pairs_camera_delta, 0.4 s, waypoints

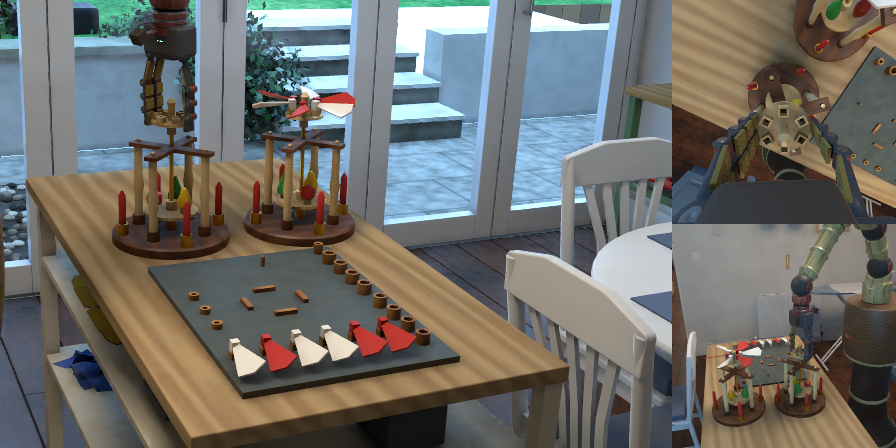R -313 -201 2059, -4 94 35, 83 22 -51, 74. Base. Camera 1561, 5 -94 -33

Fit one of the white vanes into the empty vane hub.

position x=+0 y=-11 z=-3 grip=+15 | base forward=+1 left=+0 turn_left=+0.0
